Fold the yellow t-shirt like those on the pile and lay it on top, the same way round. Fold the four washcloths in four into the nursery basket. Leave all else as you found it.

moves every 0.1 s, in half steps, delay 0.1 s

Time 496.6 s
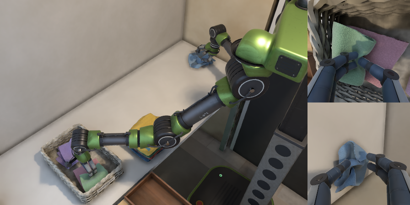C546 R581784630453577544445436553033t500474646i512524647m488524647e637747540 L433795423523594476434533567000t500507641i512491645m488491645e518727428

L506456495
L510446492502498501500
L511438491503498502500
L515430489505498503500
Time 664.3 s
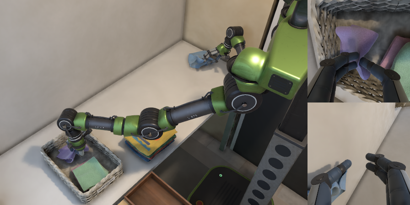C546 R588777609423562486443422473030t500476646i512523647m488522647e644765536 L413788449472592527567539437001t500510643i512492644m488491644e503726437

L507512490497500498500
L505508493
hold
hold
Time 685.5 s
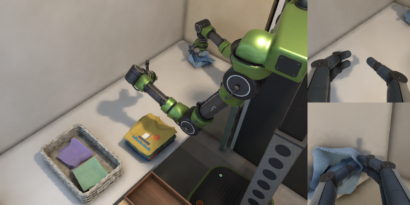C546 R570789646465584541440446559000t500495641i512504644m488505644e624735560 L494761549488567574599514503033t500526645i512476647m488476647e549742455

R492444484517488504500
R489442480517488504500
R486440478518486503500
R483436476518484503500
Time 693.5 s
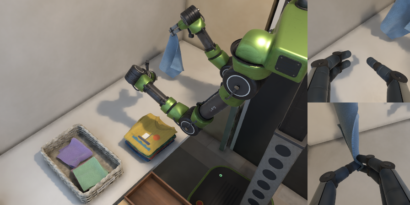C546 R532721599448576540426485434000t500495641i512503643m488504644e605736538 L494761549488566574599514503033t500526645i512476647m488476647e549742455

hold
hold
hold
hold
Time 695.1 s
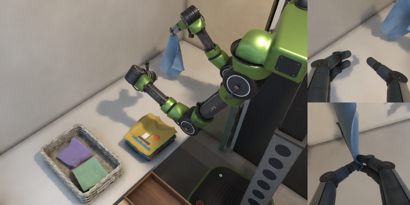C546 R532721599448576540426485434000t500495641i512503643m488504644e605736538 L494761549488566574599514503033t500526645i512476647m488476647e549742455

hold
hold
hold
hold
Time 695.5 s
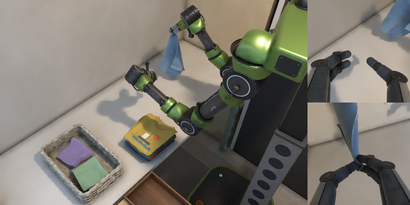C546 R532721599448576540426485434000t500495641i512503643m488504644e605736538 L494761549488566574599514503033t500526645i512476647m488476647e549742455

hold
hold
hold
hold
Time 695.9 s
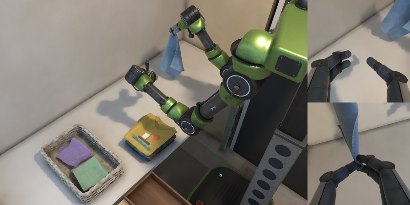C546 R532721599448576540426485434000t500495641i512503643m488504644e605736538 L494761549488566574599514503033t500526645i512476647m488476647e549742455

hold
hold
hold
hold
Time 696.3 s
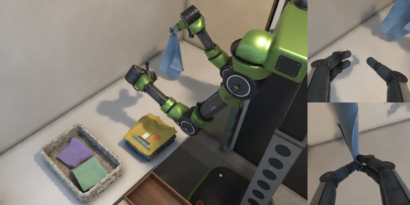C546 R532721599448576540426485434000t500495641i512503643m488504644e605736538 L494761549488566574599514503033t500526645i512476647m488476647e549742455

hold
hold
hold
hold
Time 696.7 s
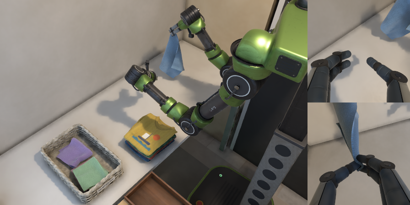C546 R532721599448576540426485434000t500495641i512503643m488504644e605736538 L494761549488566574599514503033t500526645i512476647m488476647e549742455

hold
hold
hold
hold
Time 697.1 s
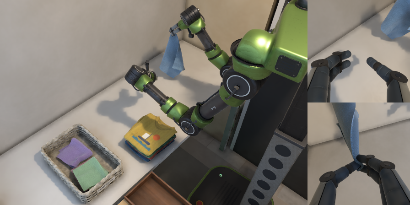C546 R532721599448576540426485434000t500495641i512503643m488504644e605736538 L494761549488566574599514503033t500526645i512476647m488476647e549742455

L508500503
R501498498500496500500 L513502506503504500500
R500498497500492500500 L521502512504506498500
R500498497502488501500 L525504513507506497500
R497498498502484501500 L528504515507506497500
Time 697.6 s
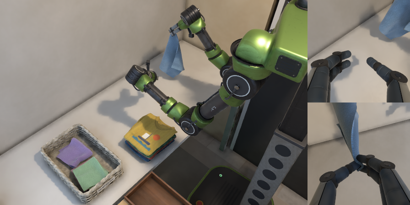C546 R532721599448576539428485432000t500495641i512503643m488504644e605736538 L495761550490566575599514502033t500526645i512476647m488476647e549742455

R497496498502480501500 L530504516507508497500
R495496497500476500500 L533504519508508496500
R492496497500472500500 L535504520508510496500
R492496497500468500500 L537504521508510496500
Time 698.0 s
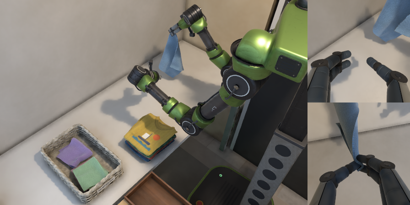C546 R531721598444575534435485425000t500495641i512503643m488504644e606737538 L500762553494563577599512499033t500526645i512476647m488476647e550743456

R491494496500464500500 L538504519508510496500
R491494496500462500500 L539504520509510494500
R491492496502460501500 L542504520509510494500
R488494496502460501500 L542504520511510495500
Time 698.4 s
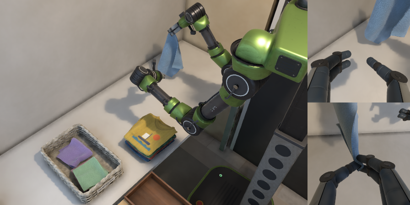C546 R529720598439576523450485415000t500495641i512503643m488504644e607737540 L506762556499560580599509494033t500526645i512476647m488476647e552743456

R488494496502458501500 L542504520511510495500
R488494496500458500500 L543504518509510494500
R488494496500456500500 L543504518509510494500
R490494498500456500500 L542502517509508494500
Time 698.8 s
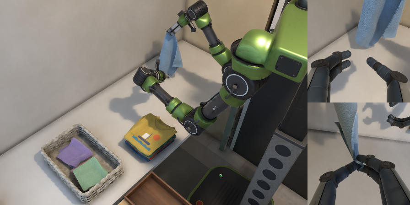C546 R527719597435576510470486406000t500495641i512503643m488504644e609737542 L512763559505556583599507489033t500526645i512476647m488476647e553743456

R488494496499458502500 L542502517509508494500
R490494498499460502500 L540502516509508494500
R489494495500462500500 L540502516509508494500
R490494498502464501500 L537502514509508494500
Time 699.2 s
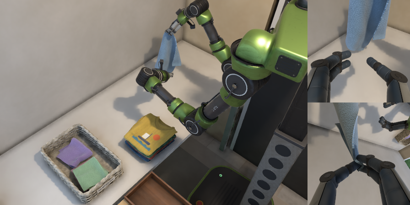C546 R525719596435575495491485401000t500495641i512503643m488504644e609736546 L518763562510552585599505485033t500526645i512476647m488476647e555744456

R490494498502466501500 L537502514509508494500
R492494497500470500500 L535502513509508494500
R492496497500472500500 L535502510509506494500
R493496495499476502500 L530502509508506496500
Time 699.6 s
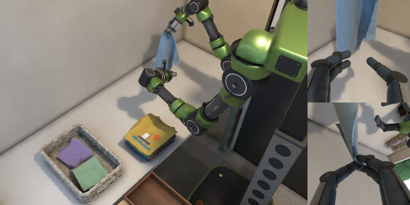C546 R523718596437576484509486401000t500495641i512503643m488504644e608734549 L524763565515547587598502481033t500526645i512476647m488476647e556744457

R495496497499480502500 L527502507506506495500
R497498498499486502500 L525502506505506496500
R497498498500490500500 L523502506505504496500
L517500504
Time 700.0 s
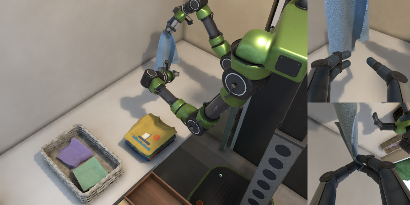C546 R522717595438575477519485403000t500495641i512503643m488504644e608733551 L528763566519544588598501478033t500526645i512476647m488476647e557744457

hold
hold
hold
L501500498
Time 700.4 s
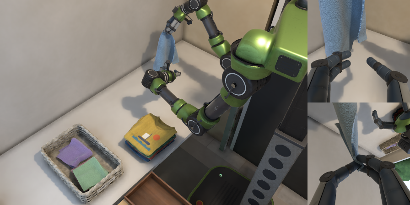C546 R522717595439575476520485403000t500495641i512503643m488504644e608732552 L529763567520543588598500478033t500526645i512476647m488476647e558744457

hold
hold
hold
L502500497
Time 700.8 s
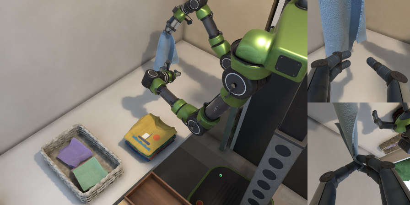C546 R522717595439575476520485403000t500495641i512503643m488504644e608732552 L529763567520543588598500478033t500526645i512476647m488476647e558744457

hold
L501500496
hold
hold
L501500498
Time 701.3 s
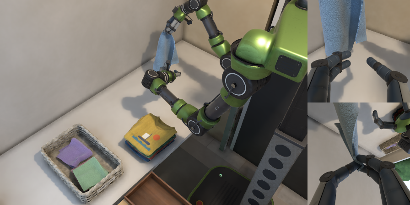C546 R522717595439575476520485403000t500495641i512503643m488504644e608732552 L529764566520543588598500478033t500526645i512476647m488476647e558745456

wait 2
L502500504
L500500510500502500500
L501500520
L498498530500504500500
L500498539500506500500
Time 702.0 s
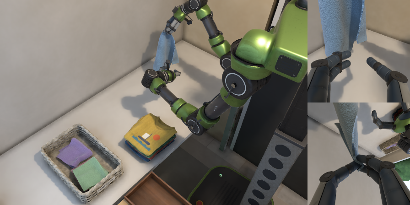C546 R522717595439575476520485403000t500495641i512503643m488504644e608732552 L529764568520543588597500477033t500526645i512476647m488476647e557744457

L499498546500506500500
L500498549500506500500
L502498550500506500500
L504498547500506500500
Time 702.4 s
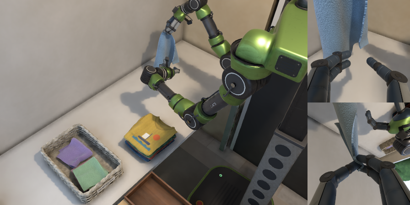C546 R522717595439575476520485403000t500495641i512503643m488504644e608732552 L529763574523543587597500474033t500526645i512476647m488476647e554741463

L507498542500506500500
L514498536500506500500
L516498533
L520500531499504502500
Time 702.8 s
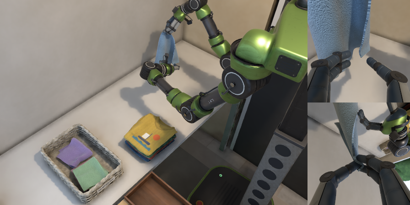C546 R522717595439575476520485403000t500495641i512503643m488504644e608732552 L529763581526542587596500471033t500526645i512476647m488476647e551737469

L521498529500504503500
L522498528502504501500
L520498527500504500500
L517498521
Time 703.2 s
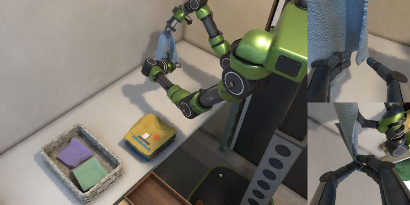C546 R522717595439575476520485403000t500495641i512503643m488504644e608732552 L532763586528543586595501469033t500526645i512476647m488476647e550735473

L513500516
L509500509500502500500
hold
hold
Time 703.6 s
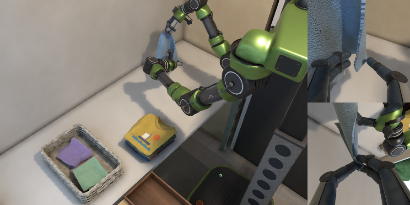C546 R522717595439575476520485403000t500495641i512503643m488504644e608732552 L534763589529543586595500468033t500526645i512476647m488476647e550733476

hold
Li500501500m500501500
Lt500496499i500504499m500503499
Lt500497500i500503500m500504500
Lt500495499i500504499m500504499
Lt500489497i500509498m500509498
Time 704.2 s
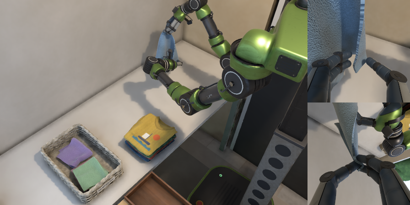C546 R522717595439575476520485403000t500495641i512503643m488504644e608732552 L535763590529543586595500467028t500523645i512478646m488478646e550733476

Lt500498500i500502500m500502500
Lt500495499i500505499m500505499
Lt500504502i500498501m500498501
Lm500498501
Lt500499500i500501500m500500501
Lt500498501i500501501m500502501
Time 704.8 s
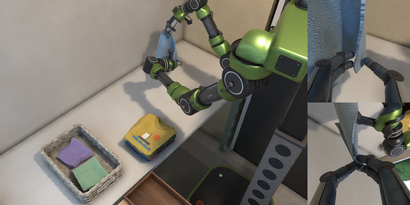C546 R522717595439575476520485403000t500495641i512503643m488504644e608732552 L535763590529543586595500467020t500519645i512482646m488482646e550733476

Lt500495498i500504499m500504499
Lt500500501i500501501m500501500
hold
Lt500500501i500501500m500501500
Lt500497499i500503499m500503499
Lt500497500i500503500m500503500
Lt500496498i500503499m500502499
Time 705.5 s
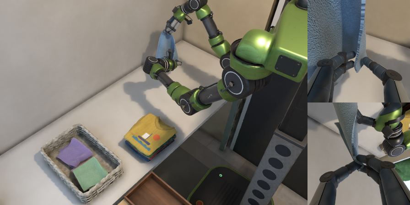C546 R522717595439575476520485403000t500495641i512503643m488504644e608732552 L535763590529543586595500467012t500515645i512486646m488486646e550733476

Lt500491497i500507498m500506498
Lt500498500i500502500m500501500
Lt500494498i500505498m500505499
Lt500487494i500511496m500511496
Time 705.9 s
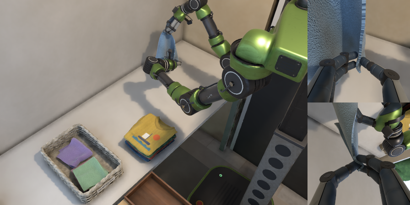C546 R522717595439575476520485403000t500495641i512503643m488504644e608732552 L535763590529543586595500467004t500510644i512490646m488489645e550733476

Lt500482491i500515494m500515494
Li500514494
Lt500480489i500517492m500515493
Lt500475485i500520490m500518491
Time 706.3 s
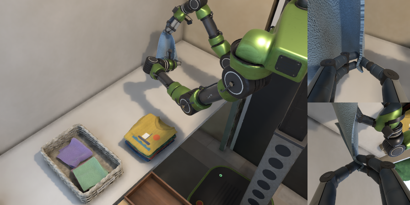C546 R522717595439575476520485403000t500495641i512503643m488504644e608732552 L535763590529543586595500467000t500509643i512491645m488492644e550733476

Lt500475484i500521489m500519490
hold
hold
hold
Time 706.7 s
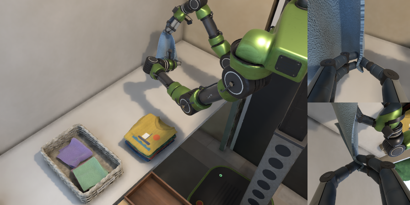C546 R522717595439575476520485403000t500495641i512503643m488504644e608732552 L535763590529543586595500467000t500509643i512491645m488493644e550733476

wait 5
R502500497500502500500 L502500494
R502500497498506499500 L501500488500498500500
R502502497498512496500 L502498480499496502500
R502502497496516495500 L502496472497494500500
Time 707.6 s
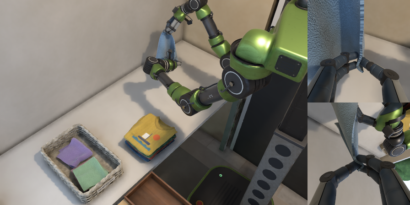C546 R522717595439575477519485403000t500495641i512503643m488504644e608733552 L535763589529543586595500468000t500509643i512491645m488493644e550734476

R501502496495522494500 L501494464497492500500
R500502497493526493500 L501494457497492500500
R500504497491530491500 L501492454497492500500
R500504497491532491500 L500492451496490502500
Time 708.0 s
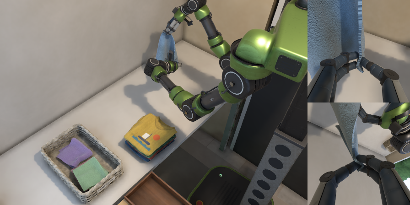C546 R522718595439577481507481402000t500495641i512504643m488504644e606732551 L534762584525544586596500472000t500509643i512491645m488493644e552737471

R500506497490532490500 L500492451494490501500
R500506497490532493500 L497492452494490501500
R500506497490530493500 L498492454493490503500
R500508497489528495500 L497492456494490505500
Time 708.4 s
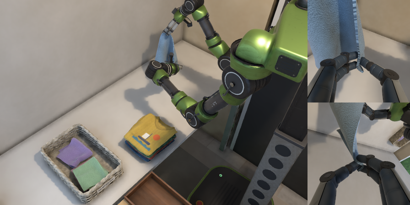C546 R522719595439579487490476403000t500496641i512504643m488504644e604731549 L534761577521547586597500477000t500509643i512491645m488493644e556741464

R498510499487526494500 L497492456493488507500
R498514499486526495500 L495490458491488509500
R497516498486526495500 L495490458489486509500
R497518498486528495500 L494490457489486509500
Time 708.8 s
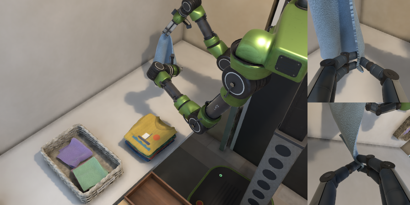C546 R521721595440580490476471408000t500496641i512504643m488504644e602730549 L533760570514551585598503483000t500508643i512491645m488493644e559744458

R497518498485526497500 L494488457488486511500
R497520498485526497500 L491488457488486511500
R497522498485524497500 L490488459486486512500
R497522498486524500500 L489488463485486511500
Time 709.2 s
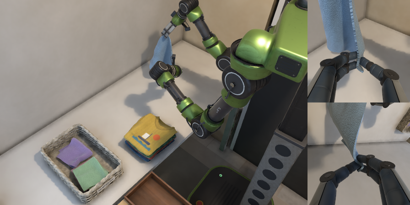C546 R520724595441580493463464414000t500496641i512504643m488504644e601730548 L532758564505557582599507490000t500508643i512491645m488493644e562746454

R497524498486522500500 L488488465485486511500
R497524498483522503500 L487488466485486511500
R497528498480520503500 L486488468485486511500
R496528499478520507500 L486486468485486511500
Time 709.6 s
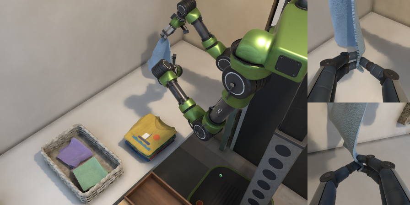C546 R520727595440579493453458423000t500496641i512504643m488504644e601730548 L529757558495563577599512496000t500508643i512491645m488492644e564747452

R496532499477518508500 L485484470485486511500
R496532499476516510500 L484484471485486511500
R496534499476516510500 L484484471483486510500
R496534499476514510500 L484486471483486510500
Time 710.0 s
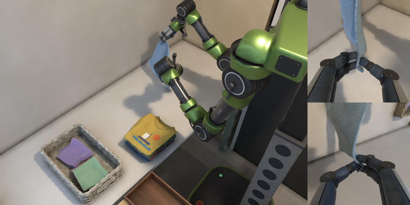C546 R519732595436576490448447433000t500496641i512504643m488504644e602731549 L527755554486569571598518502000t500508643i512491645m488492644e565748451

R496532499479514509500 L484484474483486510500
R496530499480514508500 L484486477485486511500
R496530499481512506500 L487484481486486510500
R496528499479512505500 L485486482486486510500
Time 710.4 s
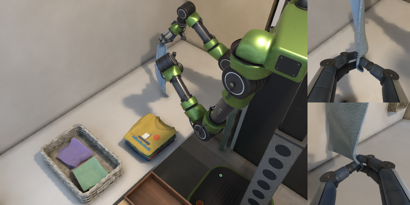C546 R517737595431571486446437444000t500496641i512504643m488504644e605732549 L524752550477574564597524508000t500508643i512491645m488492644e565747451

R496530499479510502500 L486486485486486510500
R496530499479510502500 L485486487486486510500
R496528499480510501500 L485486487486486510500
R496528499480508501500 L484486488487488508500
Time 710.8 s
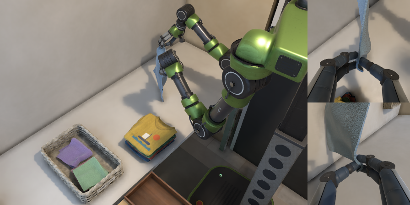C546 R516741595429569482444431454000t500496641i512504643m488504644e606732550 L521750547469577556595529512000t500508643i512491645m488492644e564747453

R496524499481508499500 L485486490489488509500
R496522499483506500500 L489490492490490508500
R497518498486506500500 L492492494491492506500
R498512499 L493494495
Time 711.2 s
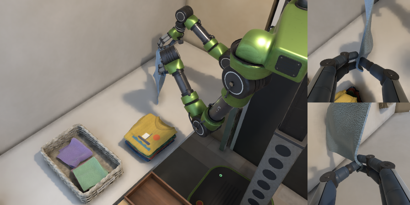C546 R515745595429567479443427463000t500496641i512504643m488504644e606732551 L519749546463579549593534516000t500508643i512491645m488492644e564746456

R501508498 L496496495496496502500
hold
hold
R501500498
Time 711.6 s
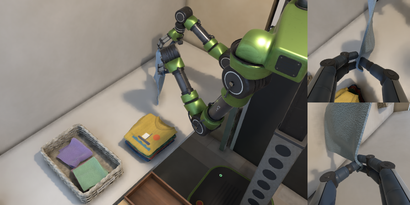C546 R515746595429566478442426466000t500496641i512504643m488504644e606732552 L518748546461579547592535517000t500508643i512491645m488492644e563746457

hold
hold
hold
hold
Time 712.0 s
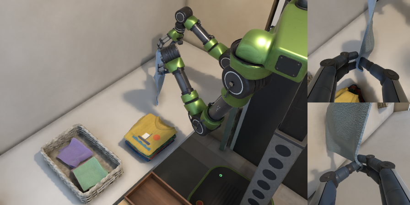C546 R515746595429566478442426466000t500496641i512504643m488504644e606732552 L518748546461579547592535518000t500508643i512491645m488492644e563746457

hold
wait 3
R506504499498500499500 L506504499
R510508500500498497500 L510508500497500500500
R517518500 L517514500494500501500
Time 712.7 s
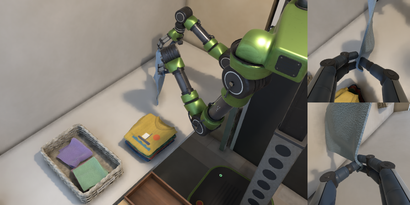C546 R515747595429566477442426466000t500496641i512504643m488504644e606731552 L518748546461579547592535518000t500508643i512491645m488492644e563746457

R524524500499496494500 L524520500492500501500
R533532501500496493500 L533526501492500501500
R538538502500496493500 L539530500490500500500
R540542502499496492500 L542534500492500501500
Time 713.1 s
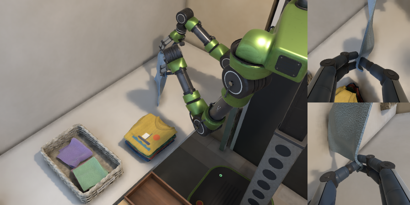C546 R519750595431568476440428465000t500496641i512504643m488504644e608732552 L521751546460581543592536516000t500508643i512491645m488492644e565746457

R540544502497496493500 L542536500490500503500
R540544502497498493500 L542538500492500504500
R540546502496500492500 L542540500492500504500
R543548501493502493500 L543544501494500505500
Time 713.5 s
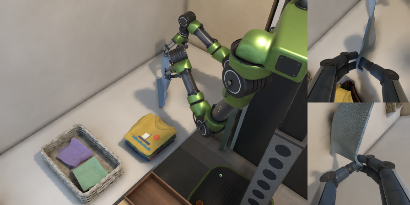C546 R525757596434571474438430465000t500496641i512504643m488504644e611735551 L527757546459582539591538514000t500508643i512491645m488492644e568747455

R545548502493504493500 L546548501494500505500
R548550502491508491500 L548552502494502505500
R548552502491508491500 L549552500494502505500
R548554502489510492500 L550554501495502507500
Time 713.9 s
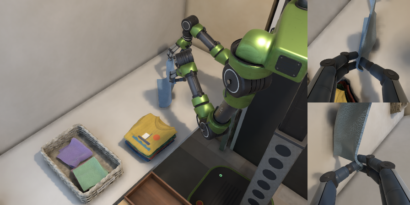C546 R532765596436572473435431469000t500496641i512504643m488504644e615737549 L534764547457583536590541513000t500508642i512491645m488493644e571748453

R549554500489510492500 L550556501495500507500
R549554503490510493500 L550554501495500507500
R548550502491508491500 L550554501495500507500
R548550502493506493500 L549550500495502507500
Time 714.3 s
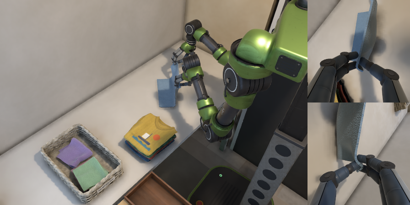C546 R539773597438573472430432477000t500496641i512504643m488504644e619739548 L541772547454582534589545511000t500508642i512491645m488493644e575749449

R548548502493504493500 L549550500495502507500
R548548502495504494500 L548548502
R549546500495502494500 L549548500494500505500
R548544502495502494500 L548544502494500505500
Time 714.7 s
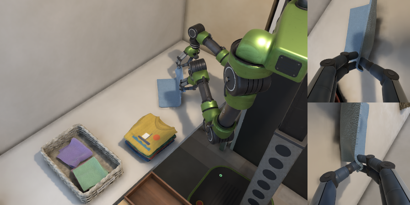C546 R546780597440574471427434481000t500496641i512504643m488504644e623741547 L548780548452581532587548510000t500508642i512491645m488493644e577750447

R546544501495502494500 L549544500494500505500
R546544501495502494500 L548542502495500507500
R546542501496502495500 L546542501495500507500
R543538501495502497500 L546540501
